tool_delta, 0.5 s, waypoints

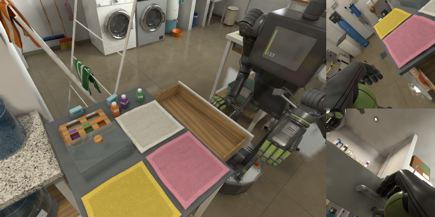R 345 735 760, -76 26 -60, -20 -97 -16, 30, tips 15 24 125, 21 69 125, 4 69 125, -13 70 121, -28 72 109. L 400 529 353, 0 100 -1, 78 0 63, 64, tips 15 -8 124, 21 -86 125, 4 -86 125, -12 -87 122, -27 -89 109. Base. Camera 1495, 4 70 72, 100 -6 0

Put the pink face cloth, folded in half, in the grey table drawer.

R499510465500500500534t500483500i500517500m500518500r500517500l500517500 L500499501499501501499t500500500i500500500m500500500r500501500l500499500 B500500500
